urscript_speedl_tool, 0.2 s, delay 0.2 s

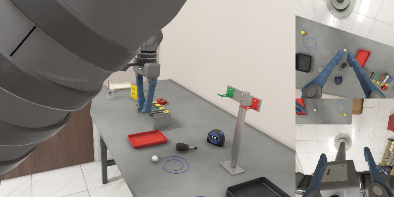R -60 62 448, 0 100 0, 55 0 -83, 124. L 1 336 797, -1 100 -1, -52 0 86, 16. Camera 583, 1 35 93, 100 -4 0

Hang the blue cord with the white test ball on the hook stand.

speedl(in_tool([0.000, 0.000, 0.000, 0.00, 0.00, 0.00]), a=5) # right
rq_move(0) # right
speedl(in_tool([-0.120, 0.013, 0.188, -0.02, 0.01, 0.03]), a=5) # left
rq_move(222) # left
